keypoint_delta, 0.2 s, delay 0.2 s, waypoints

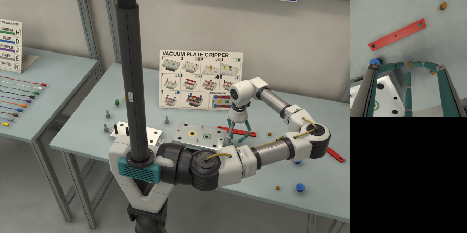R 247 1199 1112, 0 100 0, 38 0 -93, 28, tips 0 -21 199, 18 10 199, -18 10 200. Base. Camera 1246, -2 68 73, 100 2 0

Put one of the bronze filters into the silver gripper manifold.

R506525500496500504500500496t500500500i500500500m500500500
